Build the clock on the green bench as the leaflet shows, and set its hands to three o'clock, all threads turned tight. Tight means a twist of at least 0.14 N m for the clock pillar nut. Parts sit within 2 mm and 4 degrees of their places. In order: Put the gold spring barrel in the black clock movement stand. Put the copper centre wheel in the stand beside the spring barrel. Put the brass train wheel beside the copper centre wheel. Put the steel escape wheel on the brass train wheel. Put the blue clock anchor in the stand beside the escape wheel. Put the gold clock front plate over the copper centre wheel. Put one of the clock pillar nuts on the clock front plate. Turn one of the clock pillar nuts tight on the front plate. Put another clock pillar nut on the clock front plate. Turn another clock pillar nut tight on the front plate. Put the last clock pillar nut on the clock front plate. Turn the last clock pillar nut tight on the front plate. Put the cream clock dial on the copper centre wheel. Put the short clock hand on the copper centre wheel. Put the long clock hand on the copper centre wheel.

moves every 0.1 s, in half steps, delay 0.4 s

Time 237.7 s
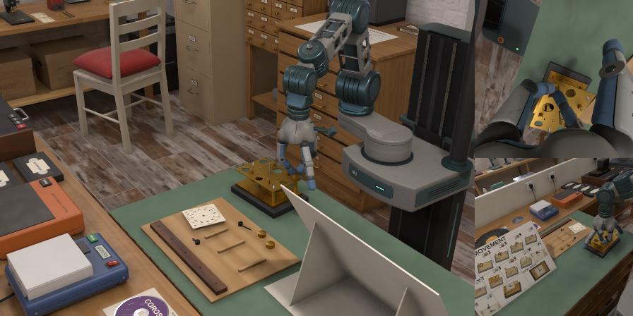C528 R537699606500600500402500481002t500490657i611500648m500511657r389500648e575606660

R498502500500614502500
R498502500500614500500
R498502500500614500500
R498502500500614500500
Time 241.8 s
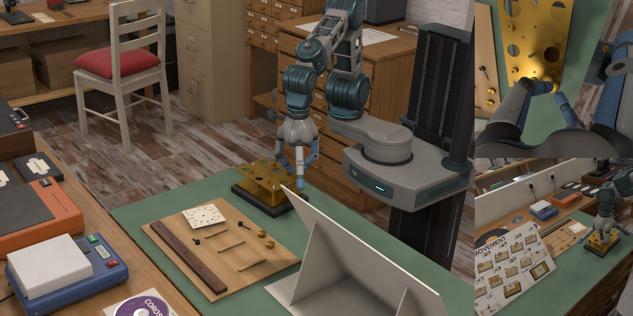C528 R537698606500600500599500510010t500486657i624500638m500514657r376500638e572603661

R500508500500500500500
R500502500500514500500t500505500m500496500
R500502500500552500500t500505500m500495500
R500502500500590500500t500499500m500498500
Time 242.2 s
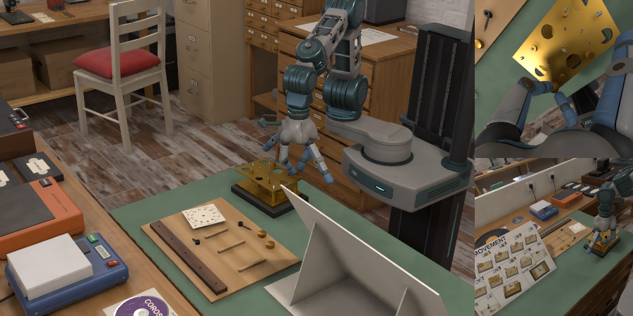C528 R537699606500600500576500565009t500486657i624500638m500514657r376500638e572602661

R500504500500610500500t500502498i499500502m500495497r501500501
R500504500500614500500i496500504r503500503
R498504500500614500500i493500506r505500504e504506498
R498504500500614500500i495500504r505500504
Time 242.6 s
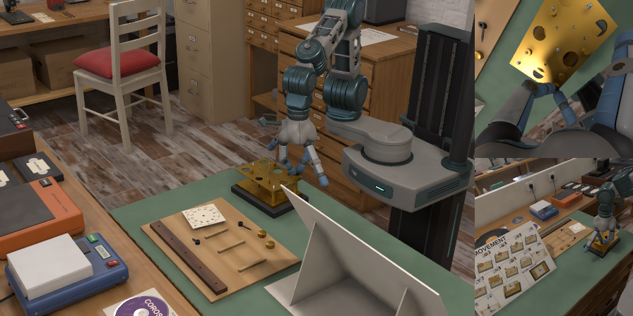C528 R537699606500600500589500545002t500490658i624500638m500511658r376500638e571602661

R500502498500614500500i497500503r504500503
R498502498500614500500i496500503r506500505
R498502500500614500500i496500503r506500505
R498504500500614500500i498500502
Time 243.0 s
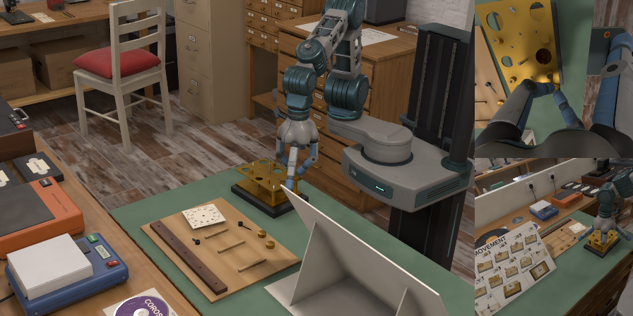C528 R537699606500600500594500466002t500490657i619500643m500511657r380500642e572603661

R498504500500614500500i498500501r501500500e506506499
R498504500500614500500r498500498
R498504500498614500500i499500500r499500499
R498504500498612500500i498500501r502500501
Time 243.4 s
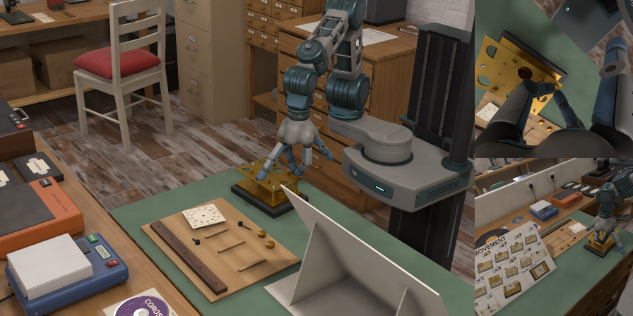C528 R537699606500600500540500408003t500490657i615500646m500511657r386500647e572603661

R498504500500614500500
R498504500500614500500
R498504500500614500500
R498504500498614500500e508508499
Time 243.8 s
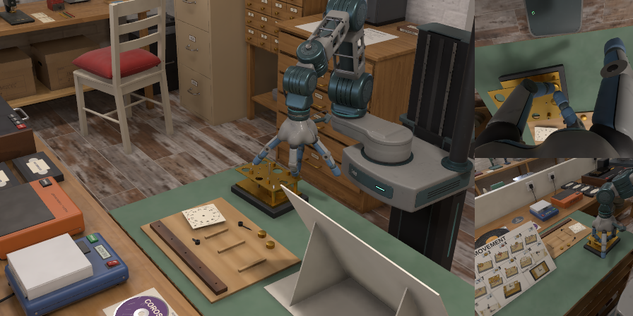C528 R537699606500600500461500408003t500490657i613500647m500511657r386500646e573604661

R498504500498614500500
R498504500498614502500
R498504500500612500500
R498504500500612500500
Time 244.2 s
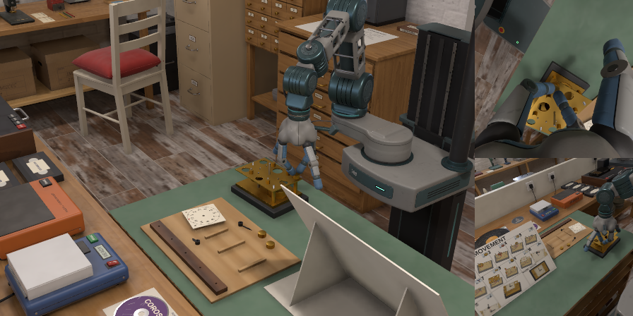C528 R537699606500600501406500465003t500489657i612500648m500511657r389500648e573604661

R498504500500614500500
R498504500500614500500e508508499
R498504500500614500500
R498504500500614502500
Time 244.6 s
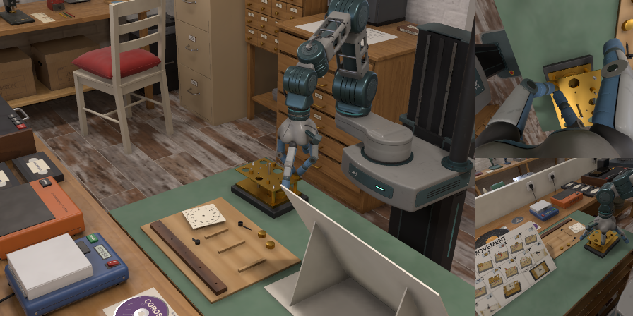C528 R537699606500600500410500544003t500489657i612500648m500511657r389500648e574605661

R498504500500614502500
R498504500500606500500
R498504502500568500500
R498504502500528500500
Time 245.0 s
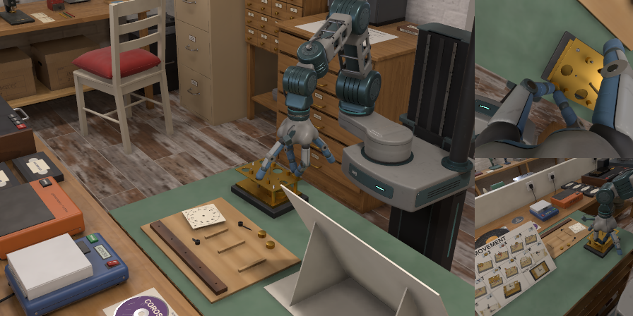C528 R537699606500600500470500595003t500489657i612500648m500511657r389500648e575606660

hold
hold
R498500500
R498496500500494500500t500502499i503500498m500497499r497500498
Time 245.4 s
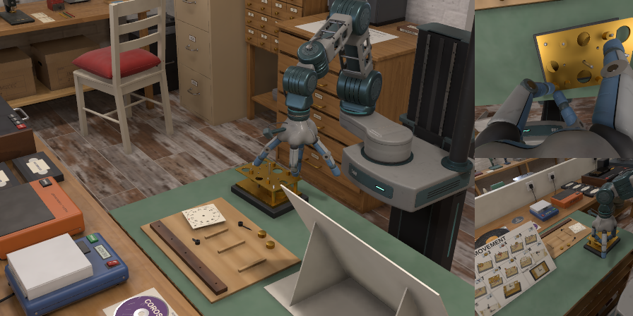C528 R537699606500600500529500596003t500489657i612500648m500511657r389500648e576607660

R498496500500456500500t500499500i508500494m500501500r492500494
R500496500500414502500t500497500i512500491m500502500r488500491e502500502
R500500500500392502500i509500493m500503500r490500492
R500498500500388500500i506500495
R500500500500386500500t500499500i502500498
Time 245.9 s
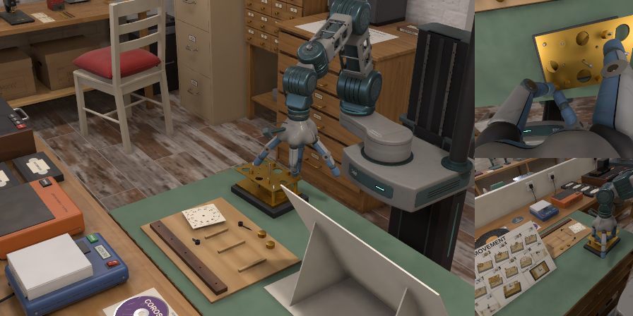C528 R537699606500600500529500596003t500490657i612500647m500511657r388500647e576606660

R500502500502388500500
R500500500500388500500
R500500500500388500500
R500500500500388500500e502500498
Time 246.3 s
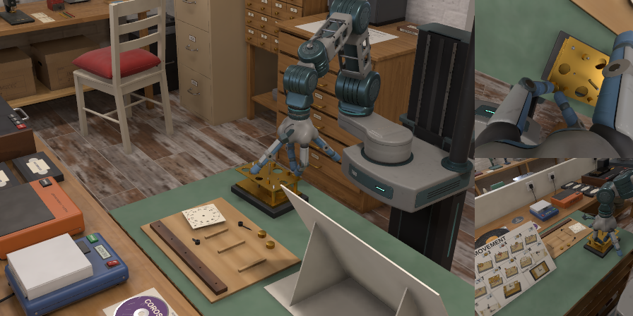C528 R537698606500600500460500592008t500487657i623500639m500513657r376500638e575606661

R500500500502388500500
R500500500502388500500
R498500500500388500500
R500500500500388500500
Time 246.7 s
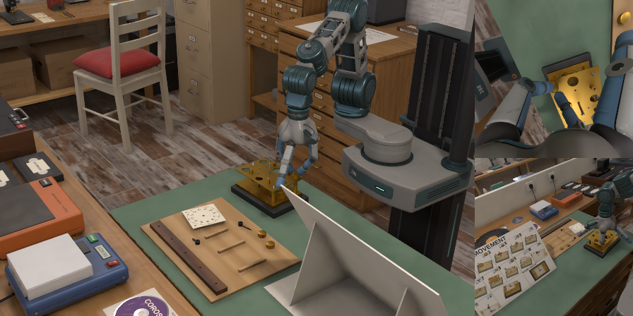C528 R537699606500600499406500533009t500486657i624500638m500514657r376500638e574605661

R502500500500388502500
R500500500500388500500
R500500500500388500500
R500500500502388500500e500502498
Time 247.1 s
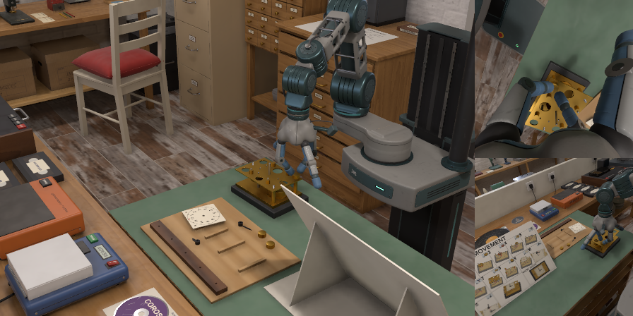C528 R536699606500600500411500454009t500486657i624500638m500514657r376500638e573604661

R500500498502388502500
R500500500500388502500
R500500500500388500500
R500498500500388500500
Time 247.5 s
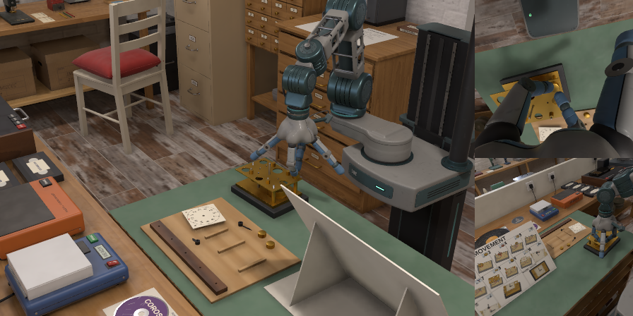C528 R537699606501600500473500404009t500486657i624500638m500514657r376500638e573603661

R500500500502388500500
R500500500500390502500
R500500500500390502500
R502500500500388500500
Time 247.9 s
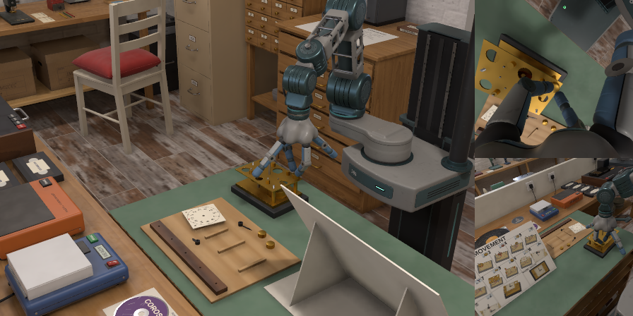C528 R537699606500600500552500415009t500486657i624500638m500514657r376500638e572603661

R500500500502388500500
R500500500502388500500
R500500500500396502500
R500504500500434500500
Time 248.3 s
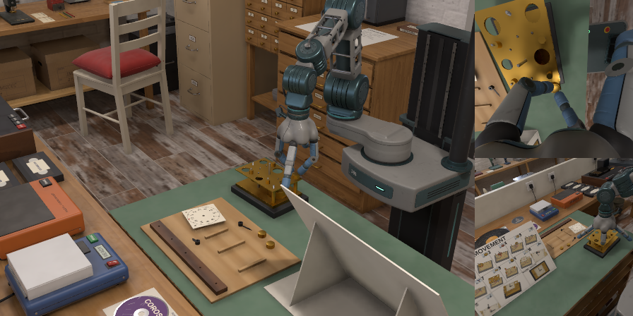C528 R537698606500600500598500479009t500486657i624500638m500514657r376500638e572602661

R500508500500476500500t500504500m500496500e504506498
R500506500500500500500
R500502502500514502500t500504500m500496500
R498504500500552500500t500501500m500496500
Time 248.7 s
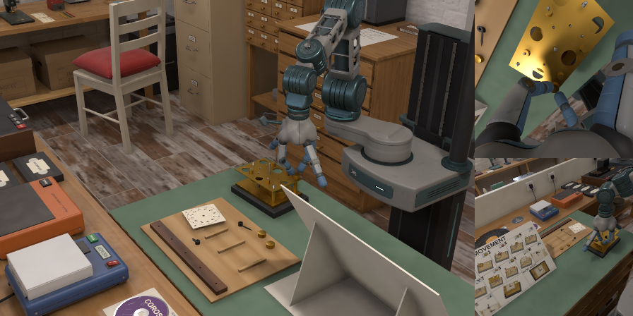C528 R537699606500600500583500556009t500486657i624500638m500514657r376500638e571602661

R500504500500590500500m500498499
R500506500500610500500t500503498i496500504m500495497r502500502
R500506498500614500500i494500505r504500504
R500504498500614500500i493500506r505500505
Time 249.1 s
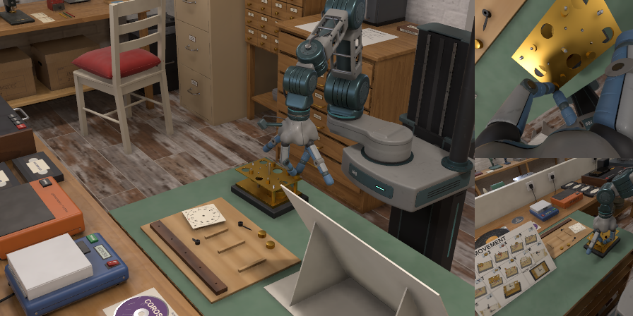C528 R537699606500600500578500562003t500490657i624500638m500511657r376500638e572603661

R498504498500614500500i495500504r505500504
R498504498498614500500i494500505
R498504498498614500500e504506498
R500504500500614500500r505500503
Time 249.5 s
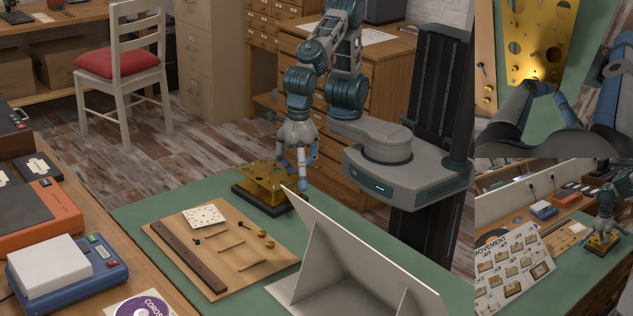C528 R537699606500600500600500496003t500490657i621500641m500511657r377500639e572603661

R500504500500614500500i501500499r506500504
R500504500500612498500
R500504500500612498500
R500504500500614500500i499500501m500496498
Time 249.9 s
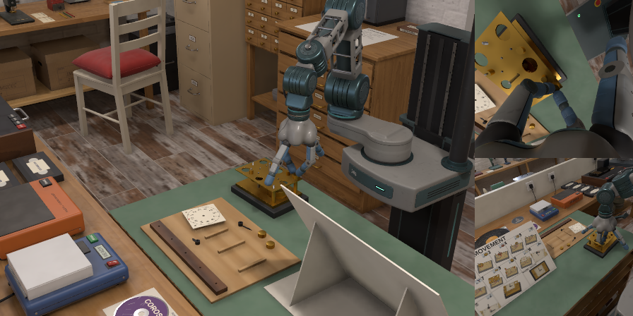C528 R537699606500600500566500425002t500490657i615500646m500511657r382500644e572603661

R500504500500614500500e506508501
R500504500498614500500
R500504500498614500500i502500499
R500504498500614500500
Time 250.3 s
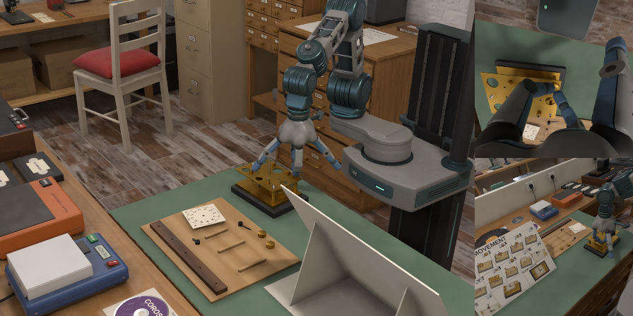C528 R537699606500600500491500400002t500490657i615500646m500511657r388500647e572603661

R498504498500614500500
R498504498498614500500
R498504498498614500500e508506499
R498504498498614500500
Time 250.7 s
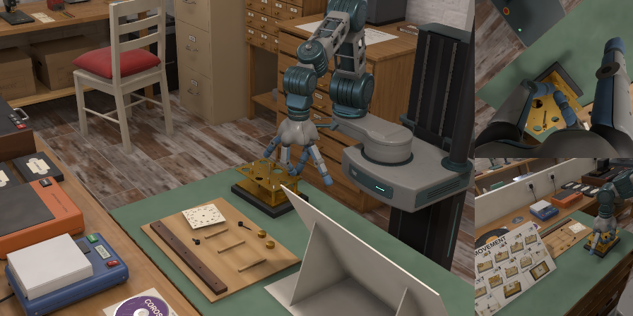C528 R537699606500600500421500439002t500490657i614500647m500511657r388500647e573604661

R498504498500614502500
R498506498500612500500
R498506500500614500500
R498506500498614502500
